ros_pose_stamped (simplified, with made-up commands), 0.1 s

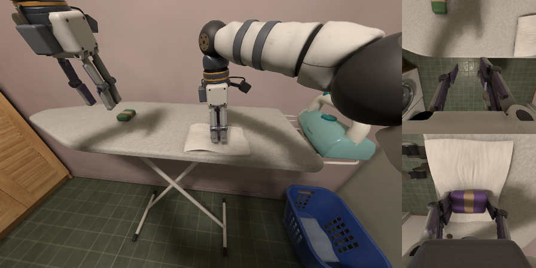R 509 -23 920, 0 -11 -99, 100 1 0, 71. L 438 261 1041, 17 0 -99, -4 -100 0, 46. Camera 154 6 1151, 82 6 -58, 7 -100 0
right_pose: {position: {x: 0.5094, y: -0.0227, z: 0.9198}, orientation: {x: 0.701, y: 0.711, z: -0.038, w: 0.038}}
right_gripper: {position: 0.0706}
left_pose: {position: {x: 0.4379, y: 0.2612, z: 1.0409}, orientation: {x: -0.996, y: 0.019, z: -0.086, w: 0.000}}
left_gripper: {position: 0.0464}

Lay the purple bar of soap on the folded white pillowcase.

right_pose: {position: {x: 0.5093, y: -0.0226, z: 0.9115}, orientation: {x: 0.701, y: 0.711, z: -0.038, w: 0.037}}
right_gripper: {position: 0.0625}
left_pose: {position: {x: 0.4378, y: 0.2613, z: 1.0410}, orientation: {x: -0.996, y: 0.019, z: -0.086, w: 0.000}}
